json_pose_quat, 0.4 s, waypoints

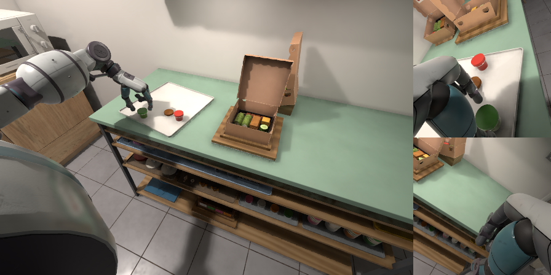R 521 -250 292, 1 0 -100, 93 38 1, 22, tips 21 36 153, 30 80 154, 6 79 154. L 514 757 54, 0 -2 -100, -72 69 -2, 34, tips 21 -20 153, 21 -96 155, 9 -54 93. Base. Head 44 44. Camera 216 57 538, 52 50 -69, 69 -72 0
{"right": {"position": [0.521, -0.250, 0.292], "rotation": [0.002, 0.559, 0.829, 0.002], "gripper": 0.022, "thumb": [0.021, 0.036, 0.153], "index": [0.030, 0.080, 0.154], "middle": [0.006, 0.079, 0.154]}, "left": {"position": [0.514, 0.757, 0.054], "rotation": [0.002, 0.393, -0.920, 0.010], "gripper": 0.034, "thumb": [0.021, -0.020, 0.153], "index": [0.021, -0.096, 0.155], "middle": [0.009, -0.054, 0.093]}, "base": [0.000, 0.000, 0.000], "head": [0.767, 0.767]}

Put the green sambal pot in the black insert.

{"right": {"position": [0.522, -0.250, 0.292], "thumb": [0.021, 0.037, 0.153]}, "left": {"position": [0.514, 0.757, 0.043]}, "head": [0.766, 0.766]}
